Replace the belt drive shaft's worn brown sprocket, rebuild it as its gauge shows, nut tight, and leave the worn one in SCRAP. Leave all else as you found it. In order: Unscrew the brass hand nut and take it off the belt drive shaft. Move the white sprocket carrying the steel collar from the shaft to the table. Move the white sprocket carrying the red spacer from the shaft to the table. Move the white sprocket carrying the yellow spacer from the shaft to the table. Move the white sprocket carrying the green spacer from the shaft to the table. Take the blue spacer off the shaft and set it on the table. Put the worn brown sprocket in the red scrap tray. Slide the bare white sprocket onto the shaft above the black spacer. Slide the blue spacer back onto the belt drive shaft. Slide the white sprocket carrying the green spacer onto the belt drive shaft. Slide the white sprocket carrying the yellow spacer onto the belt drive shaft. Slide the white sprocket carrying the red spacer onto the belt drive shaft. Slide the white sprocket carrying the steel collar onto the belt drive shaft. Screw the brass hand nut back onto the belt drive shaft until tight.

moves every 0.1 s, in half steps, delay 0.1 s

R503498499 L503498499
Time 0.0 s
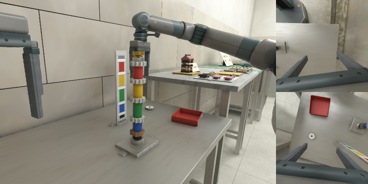C513 R505531462500600500450500414128e585474489 L445531312500600500450500414128e499475246

R503494499 L502492501
R503480499e497486498 L502480501e497482505
R502462501e497468498 L502462501e497464505
R503442502e497450498 L504442501e497448505
R504432501e495442497 L504430501e497440505
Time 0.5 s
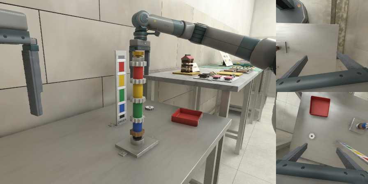C513 R505528462500600500450500414128e585472489 L445529312500600500450500414128e499474246

R504428501e495438497 L504426501e498436506
R503432499e495440497 L502430501e497436508
R502440501e495442497 L502438501e497440505
R502442501e497444498 L503440499e497442505
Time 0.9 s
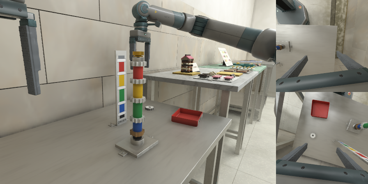C513 R505517462500600500450500414128e585460489 L445517312500600500450500414128e499462246

R502448501e496448499 L503446499e498444503
R503458499e497456501 L503458499e496452502
hold
hold
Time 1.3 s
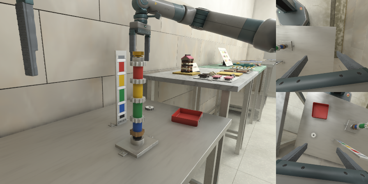C513 R505510462500600500450500414128e585454489 L445510312500600500450500414128e499455246

hold
hold
hold
hold
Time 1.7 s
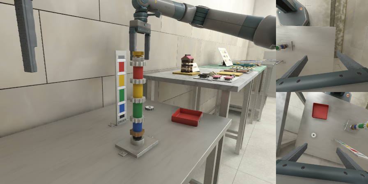C513 R505509462500600500450500414128e585452489 L445509312500600500450500414128e499454246

B497500500
B486499500
R504498501 B470498500
B455498501
B446498501
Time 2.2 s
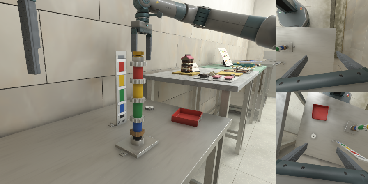C513 R509510460501600500450500414128e591452487 L449510310501600500450500414128e504454243

B445497501
B451497500
B463498500
B479499500
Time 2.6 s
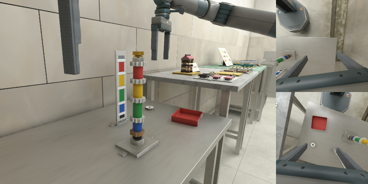C513 R531508448500600500450500413128e610452476 L471508298500600501450501413128e524454233

hold
hold
hold
hold
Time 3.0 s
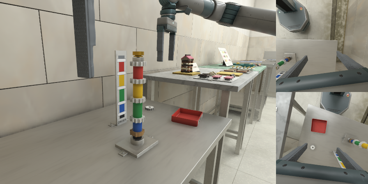C513 R534509447500600500450500414128e614453474 L474509296500600500450500413128e528454231

hold
hold
hold
hold
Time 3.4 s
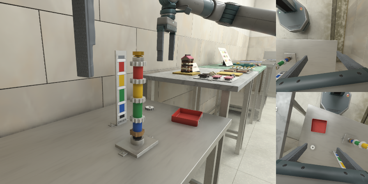C513 R534508447500600500450500413128e614452474 L475509296500600500450500413128e528454231

hold
hold
hold
R504498486498510499460 L509492518500510500460
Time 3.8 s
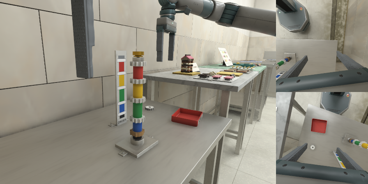C513 R534509447500600500450500414128e614452474 L474509296500600500450500413128e528454231

R507498468496524495460 L513490538500522500460
R509500443492550490460 L522484565500544500460
R511500423487574487477 L530478585500566500466
R513498405481600485500 L535472603500588500500e473474566
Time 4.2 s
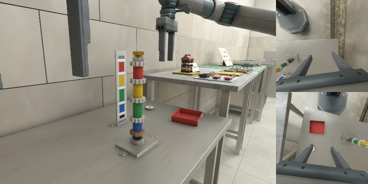C513 R534509443502600498441500419077e613452473 L476508300501600500442501418073e527453233

R512498392477618484500e487492487 L539470610500604500500e472470575
R511496387472630488500e502490497 L540470616500614500500e472470582
R507496385468636491500e518490509 L540470616500618500500e471474587
R503494387466634497500e533488519 L539472615500618500500e473480588
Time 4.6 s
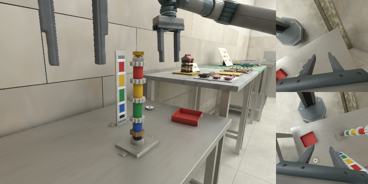C513 R536509427505599485407499464066e611450470 L481504316500600500410500457054e523448243

R500494392467630502500e543470519 L538472612500614500500e474482589
R499494401468622508500e548460515 L537474604500608500500e477486585
R498494410472614510500e546448507 L534474597502600501500e480488580
R498494417474606514500 L532476589502594501500e483490575
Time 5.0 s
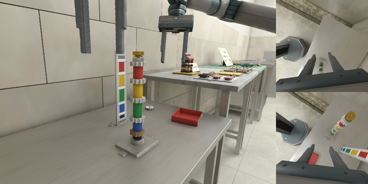C513 R535509411489595471406499533066e617446473 L486500334500600499401500517054e519445256

R497494426480596516500 L529480582500586500500e486492572
R497494433482588517500 L527482575500578500500e488494569
R498494438486582517500 L524482569500572500500e488498564
R499494444486578517500 L523482566501568498500e491498561
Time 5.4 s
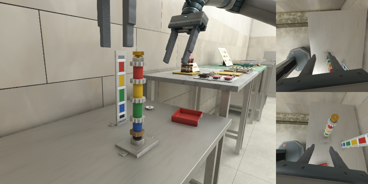C513 R534508399466590473436499577066e622435470 L491497347500600499421500561054e517443267

R499494447491576518500e487412419 L523482563501566498500e492498562
R502496451493574517500e475424411 L523482563500564500500e493498560
R501496452493574517500e455454417 L521484562502564501500e495500562
R502496451497578519500e429486419 L523486566502568501500e496500564
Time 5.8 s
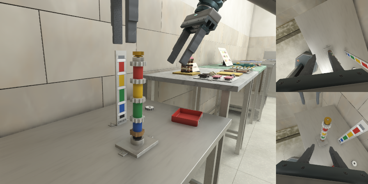C513 R533508390449585487473499596066e621421459 L494494357500600499447501585054e516442276

R501494448498586521500e399516413 L524488572500574500500e497502570
R503494445502592523500e382522388 L527488578500580500500e497502577
R506492441503596524500 L529494587500584500500e498506585
R509492439507598526500 L533500592500586500500e499510591
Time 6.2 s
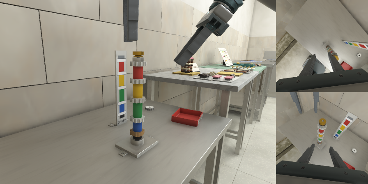C513 R533508382441579514522499598066e604420439 L498492369500600500489500599054e516442290

R511490445507584522500 L531506583500574500500e501512582
R512492453508564517500 L527508568502556501500
R510496471505538511500 L518506545502534501500
hold
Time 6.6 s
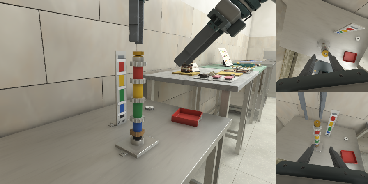C513 R534507374444572540558500581066e595417418 L501493380500600499524500597054e516443299

hold
R504498501
hold
hold
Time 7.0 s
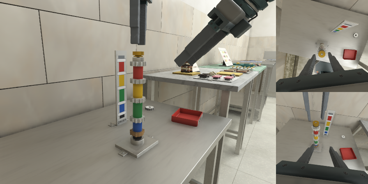C513 R535507372446571546565500576066e593417411 L502494384500600500531500595054e516443302

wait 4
L504498501
R504496501 L506496502
hold
hold
hold
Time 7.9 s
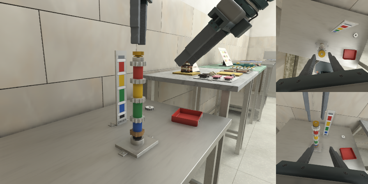C513 R535506372446571546565500576066e594417411 L503494383500600500531500595054e516443301

hold
L503516499
L503536499
L501550498
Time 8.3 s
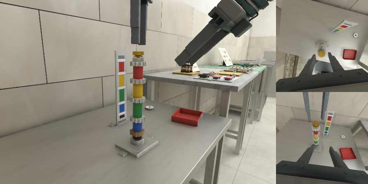C513 R535506372446571546565500576066e594417411 L503494384500600500531500595054e516444301

L501552498
L503538499
hold
hold
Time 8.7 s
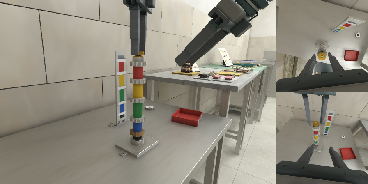C513 R535506372446571546565500576066e594417411 L502502383500600500531500595054e514448300

R503498502 L504500501500500500460
L503500502500500500460
L502498501500500500461
hold
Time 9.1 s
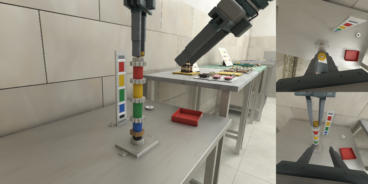C513 R535506372446571546565500576066e594417412 L503503383500600500531500595033e514448300

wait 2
L503498502500456500500e505490503
L503498502500412500500
L503498502500374500500e511476502
L503498502500358500500
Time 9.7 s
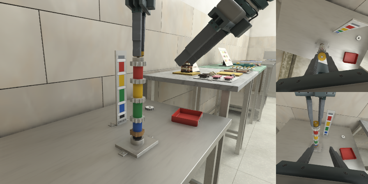C513 R535506372446571546565500576066e594417412 L503503383500600500507500600033e515446300

L502498501500352500500e511474502
L502498501500350500500
L503498499500350500500e513472502
L503498499502350501500
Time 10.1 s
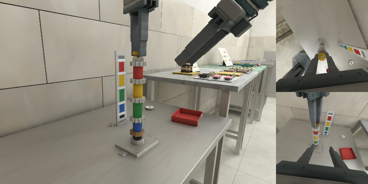C513 R535506372446571546565500576066e594417412 L503503383500600500443500582033e516443300

L503498499502350501500e515470503
L503498499500350500500
L503498499500352500500e516468506
L506498499499352502500
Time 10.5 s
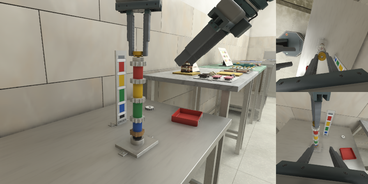C513 R535506372446571546565500576066e594417412 L502502384500600500401500516033e518438300

L506498499499352502500
L506498499499350502500e521466509
L506498499499350502500
L506498499499350502500e524462511
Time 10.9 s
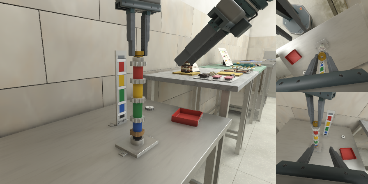C513 R535506372446571546565500576066e594417412 L502502384501600500419501441033e521433300

L506498499499350502500
L507498500499352502500e528460516
L507498500499352502500
L507498500499352502500e532460521
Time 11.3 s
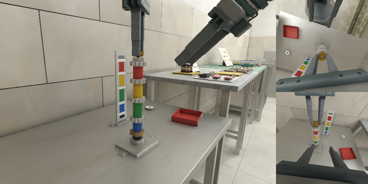C513 R535506372446571546565500576066e594417412 L502502383500600500486501401033e524427301

L507498500499350502500
L507498500500350500500e535460526
L506498502500350500500
L506498502500358500500
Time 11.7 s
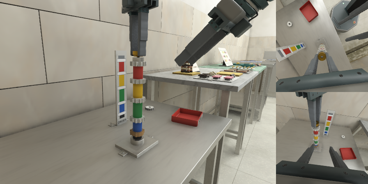C513 R535506372446571546565500576066e594417412 L502502383500600500561500421033e529421303

L506498502500396500500e527474525
L506498502500438500500
hold
hold
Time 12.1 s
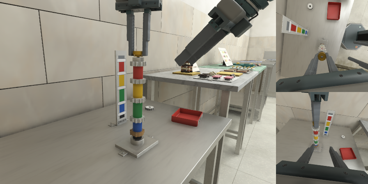C513 R535506372446571546565500576066e594417412 L502502383500600500596500471033e534416306

hold
hold
L505498503500502500513
hold
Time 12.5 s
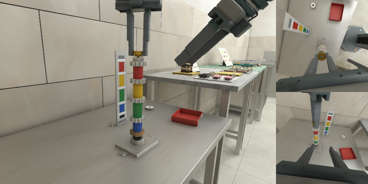C513 R535506372446571546565500576066e594417412 L502502383500600500597500476033e535415306

hold
hold
L503498499500508500500
L504500501498546499500e458546484
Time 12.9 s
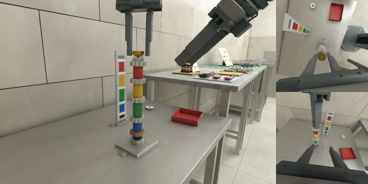C513 R535506372446571546565500576066e594417412 L503502384500600500597500475046e535415306

L504500501500592500500e440568474
L501500498500628500500
L498498499500646500500
L501496498500652500500e462554489
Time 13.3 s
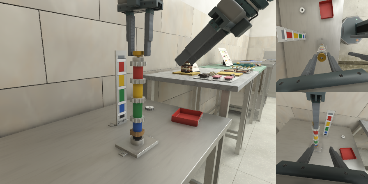C513 R535506372446571546565500576066e594417412 L503503384500600500581500442046e529422303

L503496502500654500500
L503496502500656500500e472544496
L503498502500656500500
L503498499500656500500e477540499
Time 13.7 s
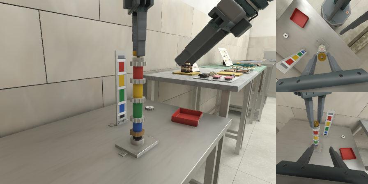C513 R535506372446571546565500576066e594417412 L503502383500600500513500401046e523430301

L503500499500656500500
L503498499500656500500
L503498499499656502500e481538504
L502498501499652502500
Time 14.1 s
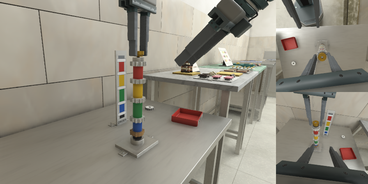C513 R535506372446571546565500576066e594417412 L503502383500600500435501424046e519436300

L503498502499648502500e489524505
L504500501500648500500e490520508
L504498501500650500500
L503498499500652500500e488526504
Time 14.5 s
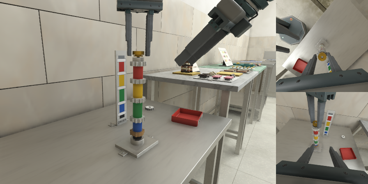C513 R535506372446571546565500576066e594417412 L503502383500600500400500493046e517440300

L503498499500654500500
L502498501500656500500e488530507
L503498502500656500500
L503498502499656502500
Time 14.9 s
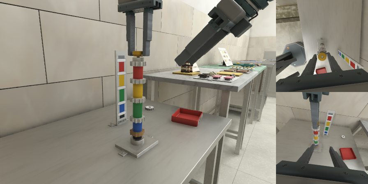C513 R535506372446571546565500576066e594417412 L503502383500600500427500568046e515444300

L503498502499656502500e490528508
L503498499499656502500
L503498499500656500500
L503498499498656499500e493526507
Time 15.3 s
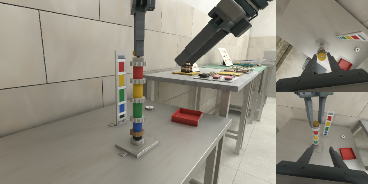C513 R535506372446571546565500576066e594417412 L503502383500600500501500600046e514448300

L502498501500654500500
L503498502500626500500
L504498501500590500500
L504498501500550500500
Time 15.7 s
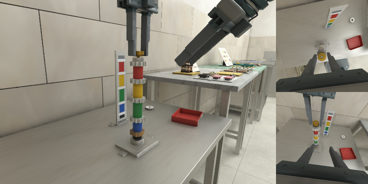C513 R535506372446571546565500576066e594417412 L502502383500600500573500568046e513452301

L503498499
hold
L502498501500502500460
L503498502500500500460
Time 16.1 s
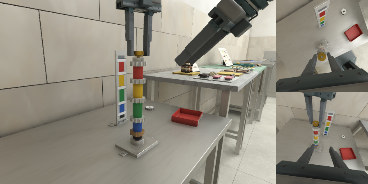C513 R535506372446571546565500576066e594417412 L503502383500600500586500551046e512454301

L504498501500500500490
L504498501500500500490
L504498501500498500490
L504498501500464500500e502492504
L504498501500418500500
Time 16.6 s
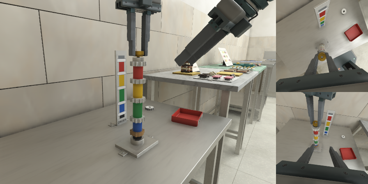C513 R535506372446571546565500576066e594417412 L502502383500600500586500551033e512454301

L504498501500378500500e507478500
L504498501500358500500
L504498501500350500500
L504498501500346500500e509476501
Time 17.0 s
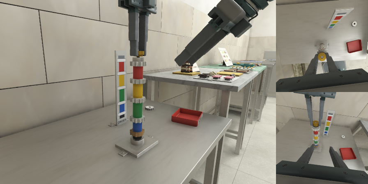C513 R535506372446571546565500576066e594417412 L502502383500600500541500591033e513450300

L504498501500344500500
L504498501500344500500
L504498501500344500500e511474502
L504498501500346500500
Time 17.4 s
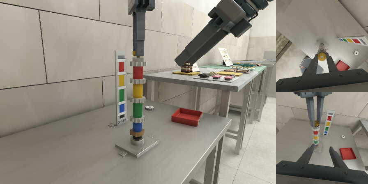C513 R535506372446571546565500576066e594417412 L502502383500600500461500592033e515446300

L504498501500346500500
L504498501500346500500e512470503
L504498501500344500500
L504498501499344502500
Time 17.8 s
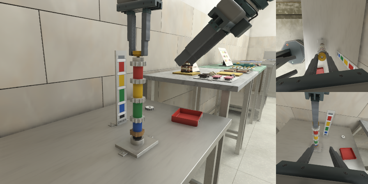C513 R535506372446571546565500576066e594417412 L502502383500600500410500544033e516443300

L504498501499344502500e516468506
L504498501500344500500
L504498501500344500500e519464508
L504498501500344500500
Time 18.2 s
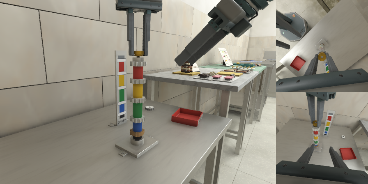C513 R535506372446571546565500576066e594417412 L502502383500600500407500463033e518437300

L504498501499346502500e522464510
L504498501499346502500
L504498501500346500500e524462514
L504498501500344500500
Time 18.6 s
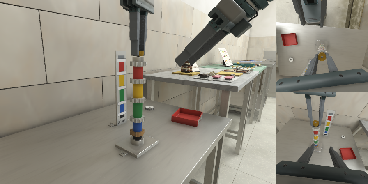C513 R535506372446571546565500576066e594417412 L502502383500600500464500407033e522432300

L504498501500344500500
L504498501500344500500e528460519
L504498501500344500500
L504498501500344500500e535458523
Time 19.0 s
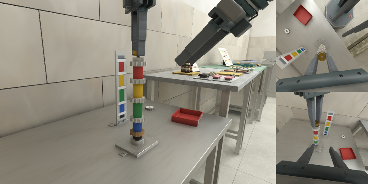C513 R535506372446571546565500576066e594417412 L502502383500600500545500411033e526426302

L504498501500346500500
L504498501500348500500e539460528
L504498501500382500500
L504498501500426500500
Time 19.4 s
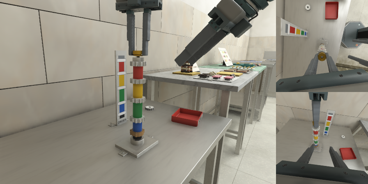C513 R535506372446571546565500576066e594417412 L502502383500600500596500472033e531419304

hold
hold
hold
hold
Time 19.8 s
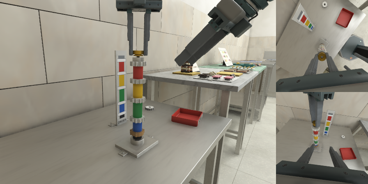C513 R535506372446571546565500576066e594417412 L502502383500600500600500504033e534416306

L504498501500500500513
hold
hold
hold
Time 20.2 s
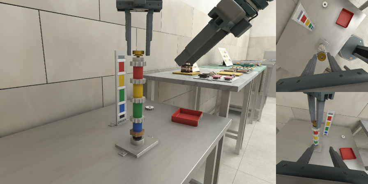C513 R535506372446571546565500576066e594417412 L503502383500600500600500504046e534416306

L502498501500504500500
L502498501500538500500e472532491
L504498501500584500500
L503498499500622500500
L503498499500644500500
